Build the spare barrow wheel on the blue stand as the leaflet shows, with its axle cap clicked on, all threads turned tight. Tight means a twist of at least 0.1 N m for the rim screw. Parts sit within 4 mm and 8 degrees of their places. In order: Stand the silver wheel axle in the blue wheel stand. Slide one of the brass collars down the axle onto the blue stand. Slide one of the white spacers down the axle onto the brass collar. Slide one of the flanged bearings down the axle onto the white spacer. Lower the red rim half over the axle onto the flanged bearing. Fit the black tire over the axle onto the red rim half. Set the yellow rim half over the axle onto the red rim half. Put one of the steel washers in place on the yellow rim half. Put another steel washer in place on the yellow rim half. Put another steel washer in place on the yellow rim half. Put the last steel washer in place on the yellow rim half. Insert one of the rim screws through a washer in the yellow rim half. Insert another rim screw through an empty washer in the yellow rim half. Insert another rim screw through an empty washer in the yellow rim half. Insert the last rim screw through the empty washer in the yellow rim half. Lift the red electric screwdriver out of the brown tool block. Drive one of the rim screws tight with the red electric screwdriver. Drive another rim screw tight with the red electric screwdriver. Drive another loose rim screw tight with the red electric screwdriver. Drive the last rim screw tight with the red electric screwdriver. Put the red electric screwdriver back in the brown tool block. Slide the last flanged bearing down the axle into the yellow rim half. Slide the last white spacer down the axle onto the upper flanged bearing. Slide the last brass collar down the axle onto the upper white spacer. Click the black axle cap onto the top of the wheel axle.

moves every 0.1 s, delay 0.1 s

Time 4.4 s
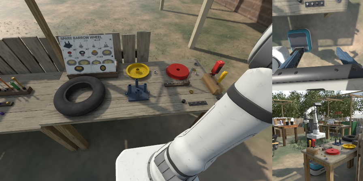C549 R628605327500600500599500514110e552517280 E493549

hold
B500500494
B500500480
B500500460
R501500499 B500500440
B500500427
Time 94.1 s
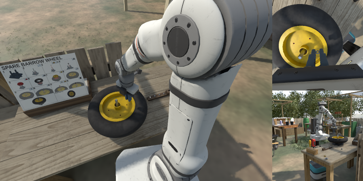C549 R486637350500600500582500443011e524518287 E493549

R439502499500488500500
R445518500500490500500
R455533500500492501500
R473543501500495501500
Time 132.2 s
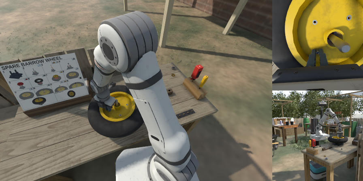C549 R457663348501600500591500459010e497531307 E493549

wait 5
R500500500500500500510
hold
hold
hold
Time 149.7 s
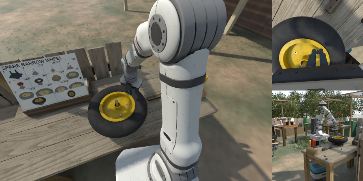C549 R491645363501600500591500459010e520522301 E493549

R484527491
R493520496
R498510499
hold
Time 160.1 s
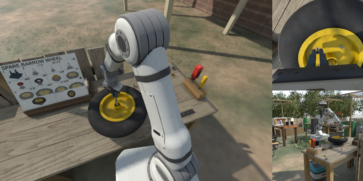C549 R466656368500600501591500459010e504531313 E493549

hold
R499501500
R498503498
R498504497
R499504497
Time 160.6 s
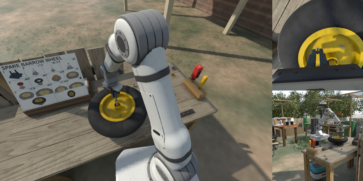C549 R466656368500600501591500459010e503531313 E493549

R499504498
R499504499
R500505499
R500505500
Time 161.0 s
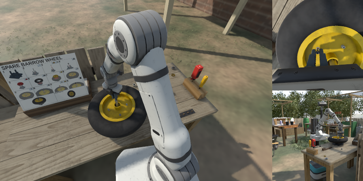C549 R465658367500600501591500459010e503532314 E493549

R500505500
R500505500
R500505500
R500505500
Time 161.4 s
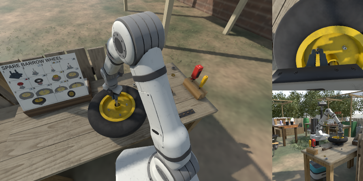C549 R465661367500600500591500459010e502533315 E493549

R500505500
R500500500
hold
hold
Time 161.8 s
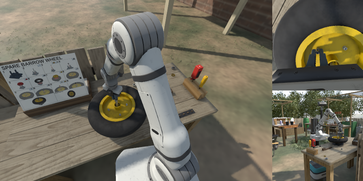C549 R465661367500600501591500459010e501533315 E493549

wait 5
R500501500
hold
hold
hold
hold
R500502500
hold
R501501500
hold
R500501499
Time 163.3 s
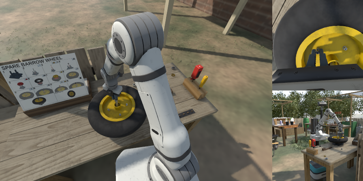C549 R465661367500600501591500459010e501533315 E493549

R499501498
R500501500
hold
R501501502
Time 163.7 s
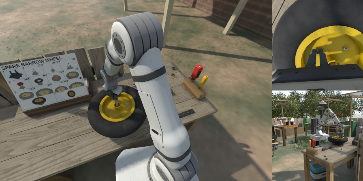C549 R465662367500600501591500459010e501533315 E493549

R500501501
R500501500
R500501499
R500502499
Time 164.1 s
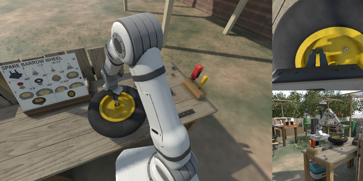C549 R465662368500600501591500459010e501533316 E493549

R500502500
hold
R500501500
R500501500
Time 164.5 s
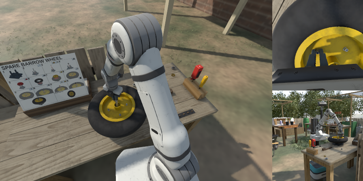C549 R465663367500600501591500459010e501534316 E493549

R500502500
hold
R500501500
R500502500
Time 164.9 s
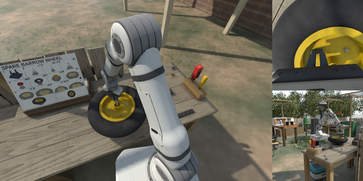C549 R465664368500600501591500459010e501534317 E493549

hold
R500503500
R500502500
hold
hold
R500501500
R500500500
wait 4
R500500500500500500510
hold
hold
hold
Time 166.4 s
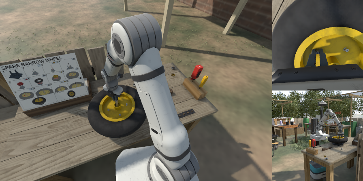C549 R465663368500600501591500459013e501534316 E493549

hold
R500494500
R501486501500500500540
R511477503500498500540
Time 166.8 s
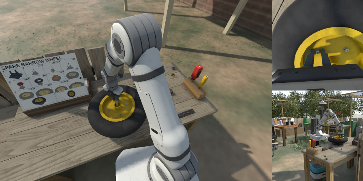C549 R465663367500600501591500459020e501534316 E493549

R523473507500496500533
R537473513500494500500
R549475518500493500500
R556478521500492500500
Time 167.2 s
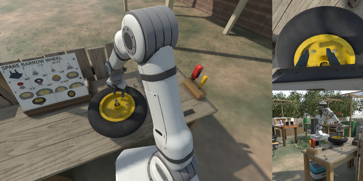C549 R475652371500600501593500464055e509529312 E493549

R558481521500491499500
R559484521500490499500
R559485522500490499500
R560486522500491499500
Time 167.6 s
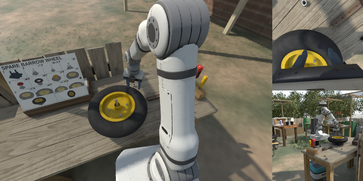C549 R499643380499600501597501477061e521525310 E493549

R560487522500491499500
R560488522500490499500
R560489522500490499500
R560489522500490499500
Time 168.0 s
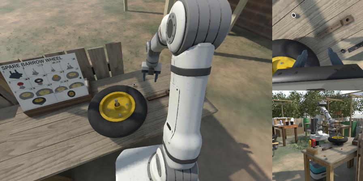C549 R525637390499600500600501491061e531525313 E493549

R560489522500491499500
R560490522500491500500
R560490522500490500500
R560490522500490499500
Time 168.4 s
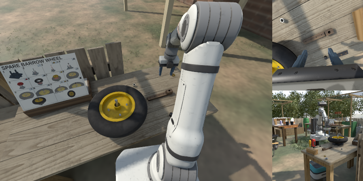C549 R552633400499600500600501506061e541529318 E493549

R559490522500491499500
R559491522500491499500
R560492522500490499500
R560493522500490499500
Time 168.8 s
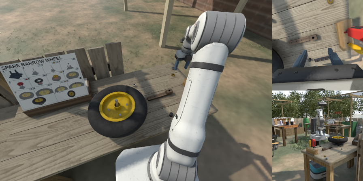C549 R578628410499600500598501520061e552536326 E493549

R560495522500491499500
R556498521500491500500
R550501519500492500500
R537504514500494499500
